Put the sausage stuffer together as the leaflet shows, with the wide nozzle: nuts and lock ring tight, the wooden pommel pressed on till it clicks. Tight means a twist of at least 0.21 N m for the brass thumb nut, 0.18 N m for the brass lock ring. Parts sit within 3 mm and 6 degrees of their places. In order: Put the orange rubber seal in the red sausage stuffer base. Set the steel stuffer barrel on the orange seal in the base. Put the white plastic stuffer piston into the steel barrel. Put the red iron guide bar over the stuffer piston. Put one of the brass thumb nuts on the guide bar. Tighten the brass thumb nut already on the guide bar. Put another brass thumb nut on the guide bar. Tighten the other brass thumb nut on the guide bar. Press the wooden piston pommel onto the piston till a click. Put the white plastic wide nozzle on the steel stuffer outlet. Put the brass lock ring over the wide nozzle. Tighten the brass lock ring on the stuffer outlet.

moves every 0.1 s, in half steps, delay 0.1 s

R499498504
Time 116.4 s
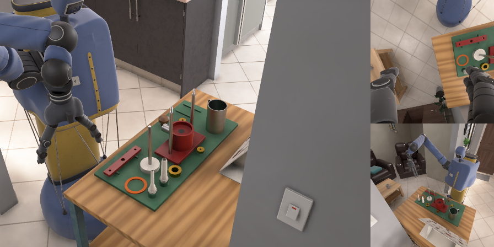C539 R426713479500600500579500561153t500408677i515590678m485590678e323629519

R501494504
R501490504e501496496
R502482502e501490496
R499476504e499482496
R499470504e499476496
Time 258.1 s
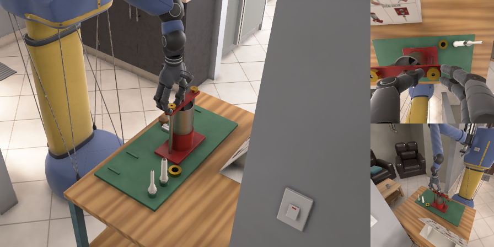C539 R504722550500600501449501414037t500470676i515529678m485529678e408578557

R497498506498400500500
R497498506500404500500
R497496504500430500500e509496506
R498496502500468498500
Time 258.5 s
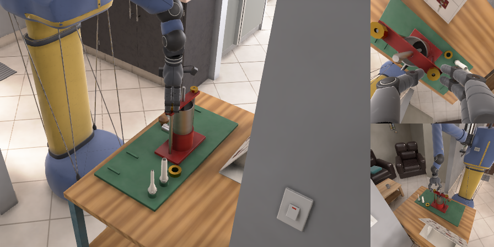C539 R504722550500600501513501401037t500470676i515529678m485529678e410573561

hold
R498498502500500500500
hold
Ri500499500m500499500
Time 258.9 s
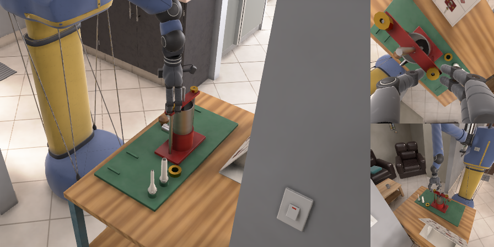C539 R503722550501600501517501401037t500470676i515529678m485529678e410573560

R501496506t500505500i500495500m500495500
R501498504500504500500e502518492
R499498504500510500500i500495500m500495500e498524487
R498498502500520500500t500504500i500495500m500495500
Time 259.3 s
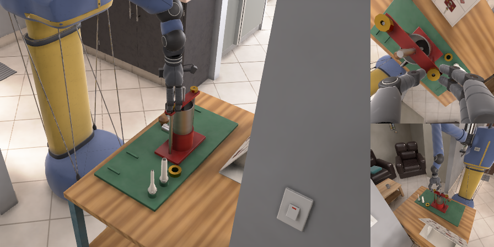C539 R504722550501600501513501401028t500474676i515524678m485525678e409575559

R502496502498546500500t500501500i500499500m500499500
R501496504500578500500t500508498i500495498m500494498
R501496504500598500500t500515495i500490496m500489496
R502498502500604502500t500520492i500485495m500483494
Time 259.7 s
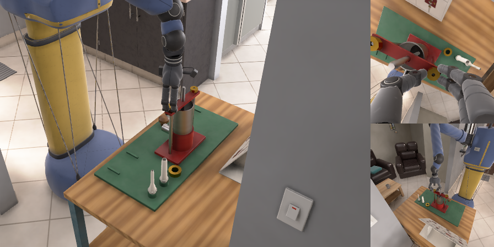C539 R504722550501600501463501407020t500478676i515521677m485521677e406580555

R502496502500604502500t500517493m500486495
R502496502500604500500i500487496e495538483
R500496502498606500500t500514495i500489497m500488497
R500496502498604502500t500513495i500490497m500489497
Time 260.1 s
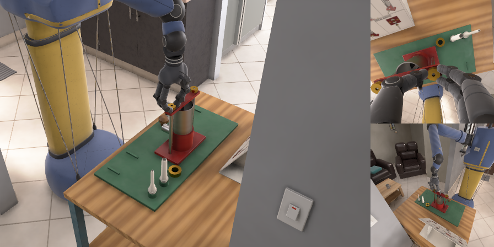C539 R504722550501600500409501459019t500479676i515520677m485521677e404588551

R500496502500604500500t500512496m500490497
R500498502500604500500t500511496i500491497m500491497e497538485
R499498504500604500500t500510496i500492497
R499498504500604500500t500509497i500493498m500492498
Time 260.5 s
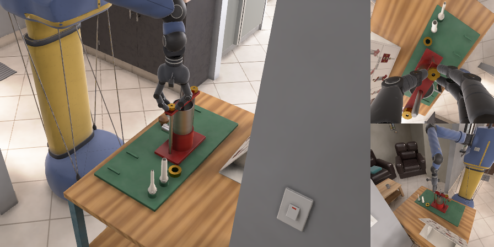C539 R504722549500600500406500533019t500479676i515520677m485521678e402595548

R499498504500604500500m500493498e498536489
R499498504500602502500t500508497i500494498
R499498504500598502500m500494498
R499498504500600500500
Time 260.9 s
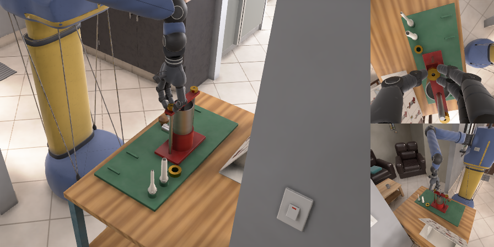C539 R504722549500600500454499589020t500478676i515520677m485521678e401601545

R499496504500600500500e496532491
R499498504500600500500
R499498506498598500500e499528494
R501498506498600500500
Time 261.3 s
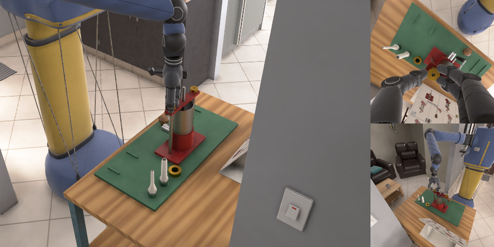C539 R503722549500600501525500597020t500478676i515520677m485521678e399607543

R501498506500600500500e503526496
R501496506500602500500
R499498506500602500500t500511496i500494498m500493498
R501498506500600500500i500493498e501526496
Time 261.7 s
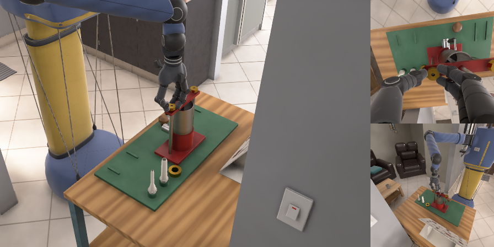C539 R503722549500600501579500562020t500478676i515520677m485520678e398610542

R501496506500598500500
R501496506500600500500
R501498506500600500500e499528496
R501498506500600500500
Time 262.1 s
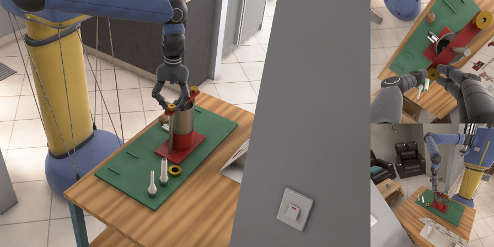C539 R503722550500600501599500484020t500478676i515520677m485520678e397617541

R501496506500600500500e502520498
R501496506500602500500
R503498507500596500500
R501498504500564500500
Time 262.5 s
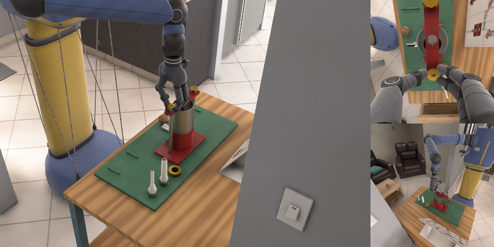C539 R503722550500600501563501423020t500478676i515520677m485521678e397621541

Rt500509497i500494498m500493498
hold
Rt500506498i500497499m500496499
Rt500505498m500497499
R501496504t500502500i500499500m500499500e506490503
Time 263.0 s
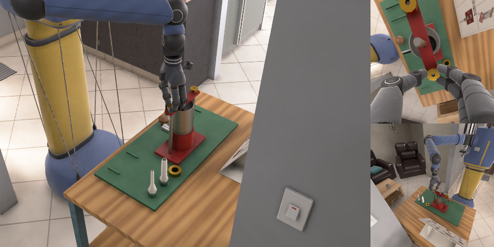C539 R503722550501600501555501416020t500478676i515520677m485521678e396622540

R499494504500496500500t500499500i500501500m500501500e504482503
R499494504500482500500t500498500i500502500m500502500e507474505
R499496504500466500500t500497500i500503500m500503500
R499496504500442500500t500496500i500504500m500504500
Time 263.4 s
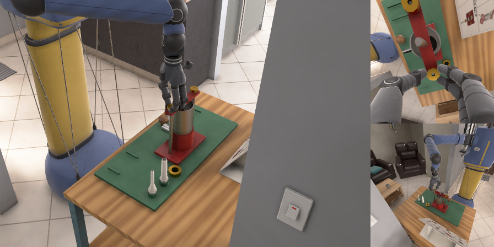C539 R503722550500600501562501421024t500476676i515522678m485523678e397616541

R498496502500418500500t500495500i500506500m500507500
R498498502500404500500t500496500i500505500m500506500
R498498502500402500500i500504500m500503500
R500496502500402500500
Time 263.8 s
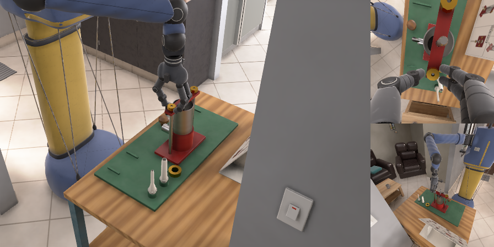C539 R503722550500600501596501470036t500471676i515527678m485529678e397614542

R500496500500402498500t500499500e507480505
R500496500500404498500
R498496502500402500500
R500496502500402500500
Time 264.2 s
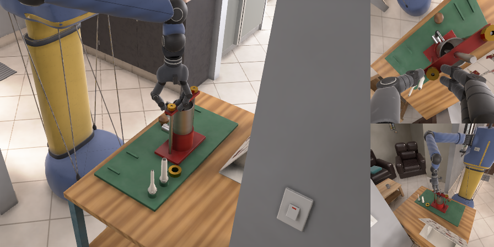C539 R503722549500600501591499541037t500470676i515529678m485530678e398610543

R502498502500402500500e511480508
R502498502500404500500
R502494502500400500500
R500496502500400500500e509480508
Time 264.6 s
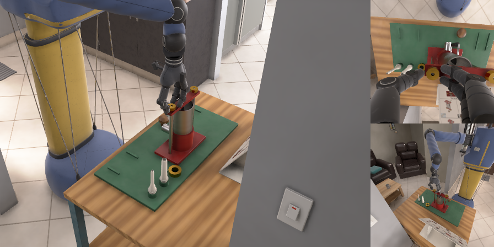C539 R504722549499600501541499591038t500470676i515529678m485530678e400605544

R502496502500400498500
R501496504500398498500e510476510
R501498504498398500500
R501496504498398500500
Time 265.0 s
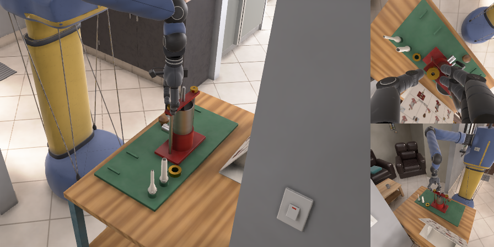C539 R504722549500600501468499595037t500470676i515529678m485529678e401599546

R501496506500398500500e512474512
R501496504500400498500
R499496504500398498500
R499496506500396500500e513474515
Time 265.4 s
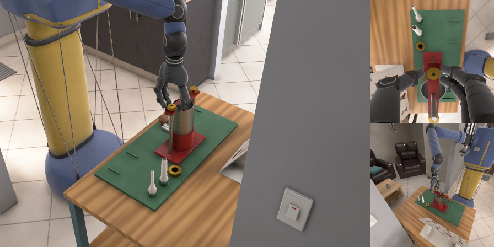C539 R504722549500600500412500547037t500470676i515529678m485529678e403593549

R501496506500400500500
R501496506500398500500e517470519
R497496506500396500500
R497496506500396498500
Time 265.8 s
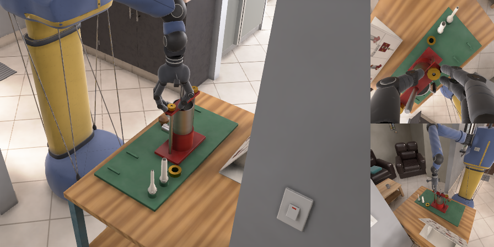C539 R504722550500600500403500474037t500470676i515529678m485529678e405585553

R497496506500394498500e517470519
R497496504500394500500
R499496504500394500500
R497500507500396500500
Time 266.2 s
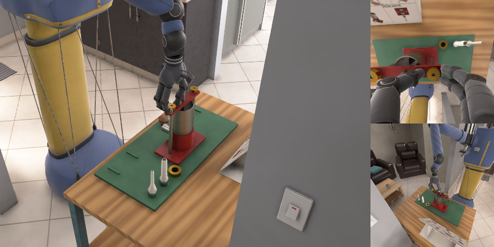C539 R504722550500600501449501414036t500471676i515529678m485529678e408577557

R497498506498400500500
R497496504500426500500
R500494502500466500500
R500496502500492498500
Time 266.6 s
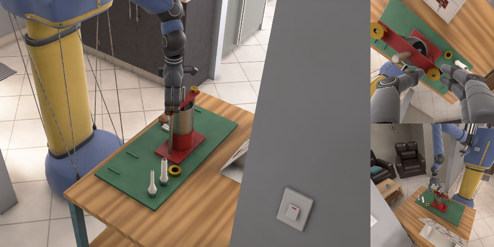C539 R504722550500600501509501400037t500470676i515529678m485529678e411573561

hold
R497498504m500499500
Rt500509500i500491500m500490500e503516494
R497498504500504502500t500511500i500489500m500487500e498522487
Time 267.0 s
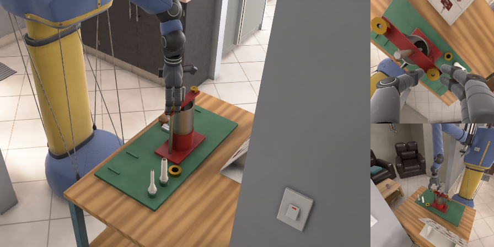C539 R504722550501600501510501400037t500470676i515529678m485529678e410573560

R497498504500506500500t500508500i500493500m500493500e498522487
R498496502500508500500t500504498i500498499m500496498e500516492
R497496504500516500500t500512494i500492496m500490495
R499498504500528500500t500517492i500489495m500487494
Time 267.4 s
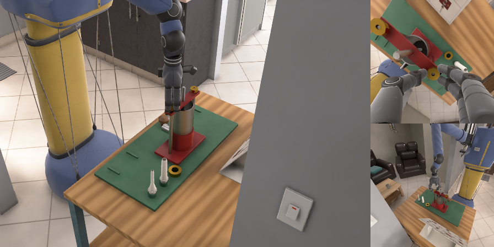C539 R503722550501600501505501400022t500477676i515521678m485521678e408576558

R502496502500552500500t500515494i500490496m500490496
R502494502500576502500t500516494i500488496m500488496
R502496502500592500500t500518493m500487496
R502496502498596500500t500520492i500486495m500485495
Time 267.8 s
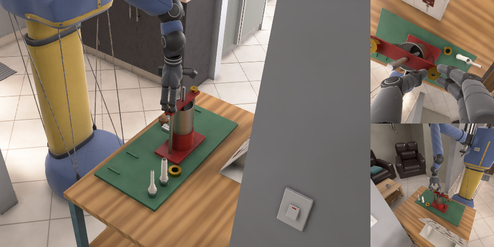C539 R504723550500600501462501408019t500479675i515520677m485520677e406581555

R500496502500598500500t500522490i500484494m500484494e495536483
R500496500500598500500t500524490i500483494m500483494
R500496500500596502500
R500496500500596502500
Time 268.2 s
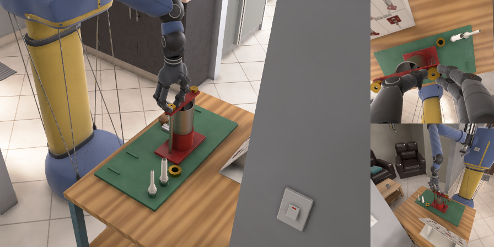C539 R504723550501600501415502448018t500479676i515520677m485519677e404586552

R498496500500598500500
R498496502500598500500e496532487
R498496502500596502500
R498496502500598502500
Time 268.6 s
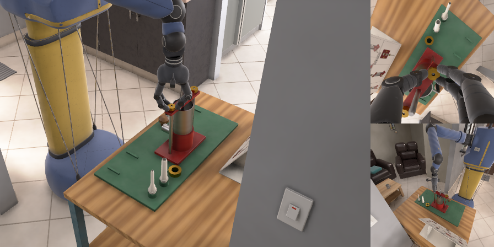C539 R504722550501600501403501525018t500479676i515520677m485519677e402594548

R498496502500598500500
R496496501500596500500
R495496503500596500500e500530492
R495496503500598502500
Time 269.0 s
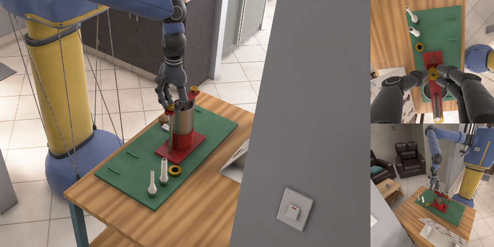C539 R504722549501600501443500582018t500479676i515520677m485519678e399601545

R495496503500598502500
R495496503500596500500e501528494
R495496505500596500500
R495496505500598500500
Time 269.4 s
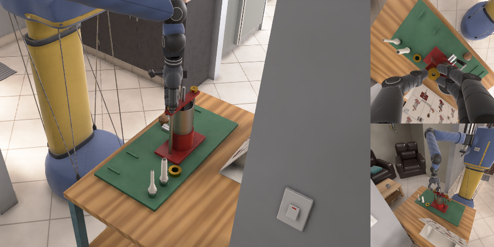C539 R504722549501600501511499599018t500480676i515520677m485520678e398606543

R497498506500596502500
R497496507500596502500e505526497
R498496508500596500500e501524496
R497498507500596500500e501524496
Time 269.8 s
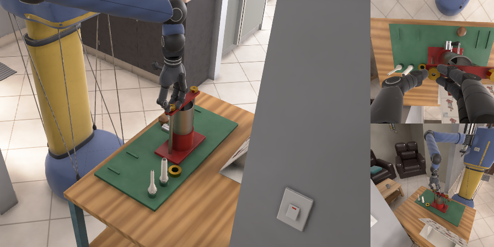C539 R503723549501600501574499568018t500480676i515520677m485520678e397611542

R499496506500572500500
R499496504500536500500
hold
hold
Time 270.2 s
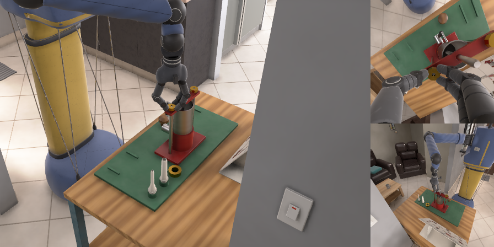C539 R503723549501600501595499533018t500480676i515519677m485520678e396613541

Rt500521490
Rt500510496i500492497m500491497
Rt500499500i500501500m500500501
Rt500499500i500502500m500502500
R499498504t500498500i500503500m500503500
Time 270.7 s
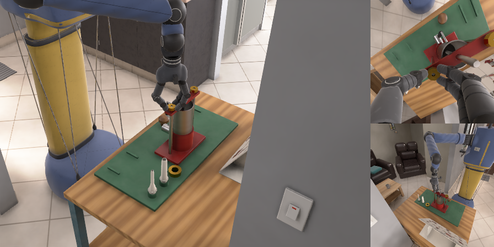C539 R503722549501600501594499533022t500477676i515521677m485522678e396613541

R499498504t500497500i500504500m500504500
Rt500493500i500507500m500507500
Rt500493500i500508500
Ri500505500
hold
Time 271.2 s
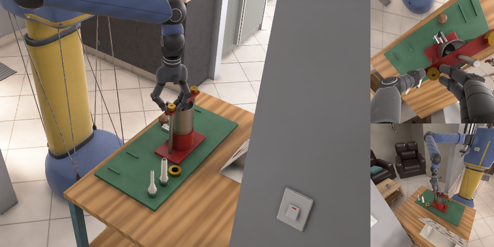C539 R503723549501600501595499532036t500471676i515529677m485529678e396613541

Ri500500501
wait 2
R499488504t500494501i500505500m500505500e506492503
R499476504t500487501i500513500m500513500e509472508
R501452506e508444514
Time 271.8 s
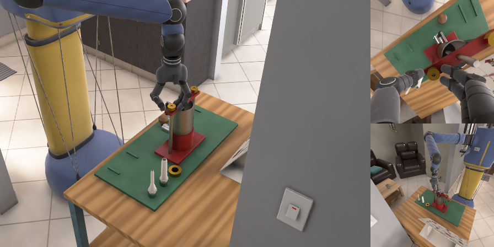C539 R503722549501600501595499532044t500466677i515532678m485532678e397610542

R500430510t500492500e505426517
R497406516e499428516
R495394524500502500500e495436515
R492398541e497422524
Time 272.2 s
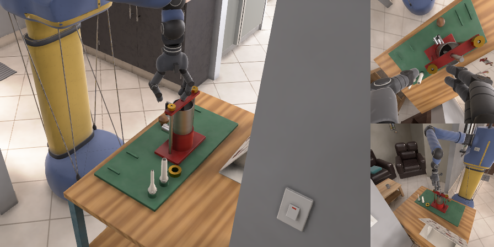C539 R503706552501600501595499532064t500456677i515542678m485542678e395594545

R490412561500502502500e503404535
R490440586500502502500e507430530
R489472602502502502500e508484510
R485508601502502502500
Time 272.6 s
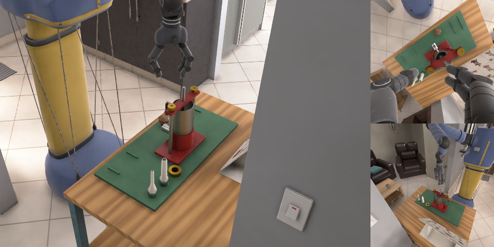C539 R501691566501600500595499531064t500456677i515542678m485542678e395580550

R487536591
R490572571502502500500
R493594556500504500500e528554491
R493610546e532562492
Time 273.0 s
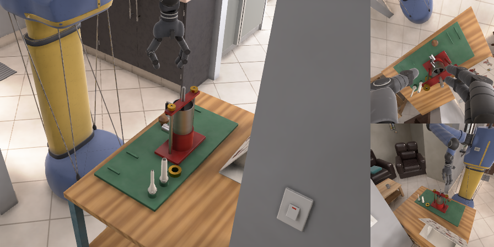C539 R498701582500600500596500529064t500456677i515542678m485542678e400587549

R494616542e531570490
R493618537502502498500e528572491
R491620537
R492622539500502498500
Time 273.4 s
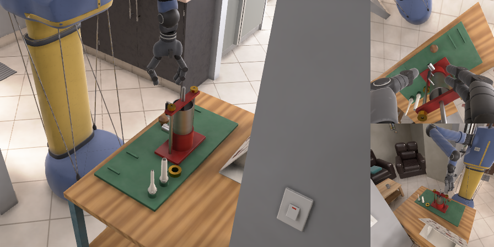C539 R497727590499600500596501527064t500456677i515542678m485542678e407601548

R494622540e536584501
R495620536500502500500e536576505
R494614533e531574506
R495598528498502498500
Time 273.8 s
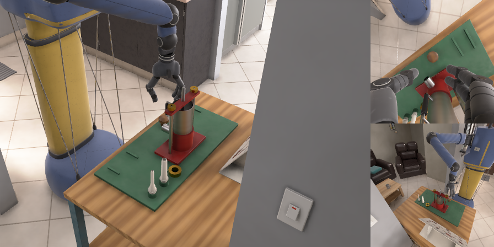C539 R496753598499600501597501526064t500456677i515542678m485542678e416618550

R496574520498502498500
R498548512
R497524506
R497506504
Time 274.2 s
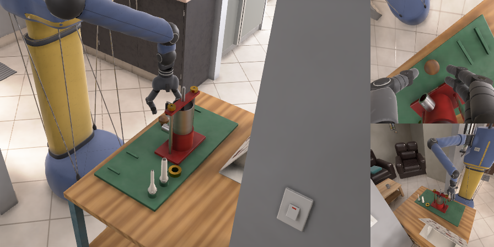C539 R496768601499600500597501525064t500456677i515542678m485542678e418626550

R499500504
hold
hold
hold
hold
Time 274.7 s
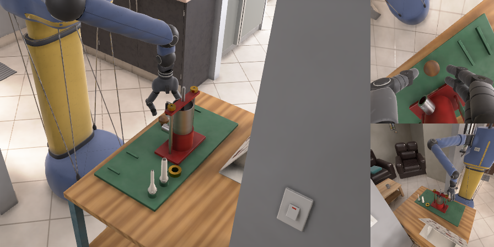C539 R496768601500600500597500525064t500456677i515542678m485542678e418627550

hold
R500498502
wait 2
R500496502
hold
R498500502
R495508503
R495520503
R498528502498500498500e506518499
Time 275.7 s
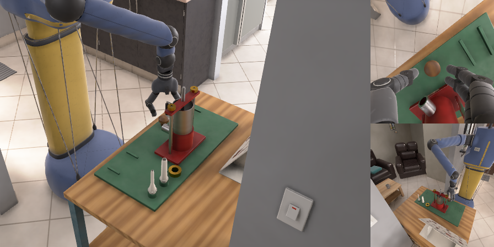C539 R495770601500600500597500525064t500456677i515542678m485542678e418627550

R498532502
R497528504
R497524504
R500512502
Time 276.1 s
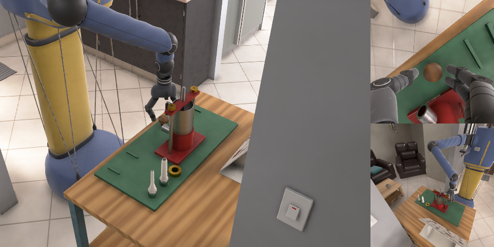C539 R495777601500600500597500525064t500456677i515542678m485542678e419632551

R500506502
hold
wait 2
Rt500509500i500491500m500491500
Rt500512500i500488500m500488500
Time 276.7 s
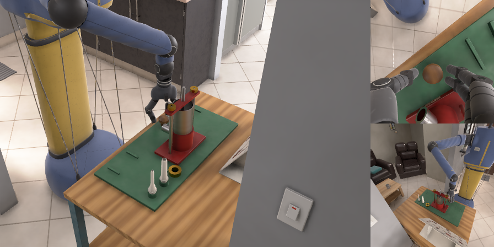C539 R495778601501600500597500525064t500456677i515542678m485542678e419633551

Rt500513500i500488500m500487500
Rt500504499i500497499m500497499
Rt500511497i500492498m500492498
Rt500520493i500485495m500485495
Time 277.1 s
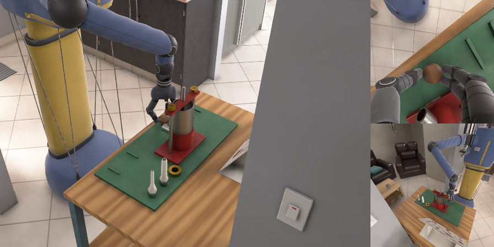C539 R495778601501600500597500525042t500467677i515532678m485531678e419633551

Rt500526491i500479494m500480494
hold
Rt500525491i500479494m500480494
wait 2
R499490504
R500478502
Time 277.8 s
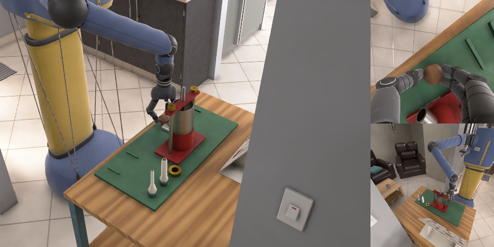C539 R495778601501600500597500525038t500470676i515530677m485530677e419632551

R502458498500494500500
R505440495500488500500e493456497
R509416487500478500500
R512402480500468502500
